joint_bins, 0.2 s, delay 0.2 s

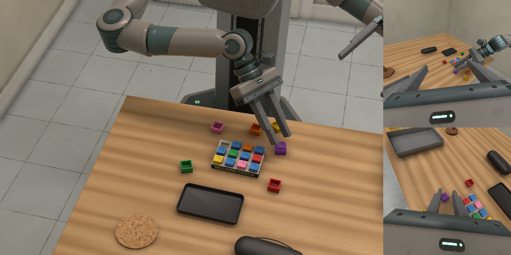R joints 80 -4 -83 95 -125 63 38, 561 320 58, 31 61 -73, 89 -45 0, 33. L joints -4 59 56 125 -79 84 5, 461 479 243, 76 -49 -43, -43 -87 22, 128. Torso joints 557. Camera 1700 604 1204, -65 -30 -69, -41 91 -1

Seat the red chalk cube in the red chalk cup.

126 131 127 125 121 128 136 65 128 128 128 128 128 128 128 255 128
